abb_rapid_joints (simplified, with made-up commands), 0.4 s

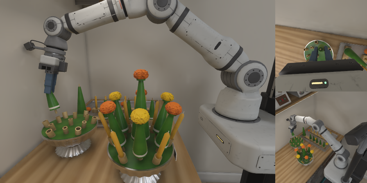R joints -1 48 59 12 62 -17, 790 52 1024, 19 18 -97, 24 -96 -13, 22. Torso joints 506. Base. Camera 441 547 1156, 3 -96 -26, -100 -4 0
MoveAbsJ [-1.0,48.4,59.0,11.6,62.0,-16.8], v10, fine, tool0;
g_MoveTo 21.5;
Set_torso [506.4];
Set_base [0.0,0.0,0.0];

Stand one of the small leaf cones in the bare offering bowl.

MoveAbsJ [-0.9,48.1,60.8,12.0,60.1,-17.4], v20, fine, tool0;
g_MoveTo 21.1;
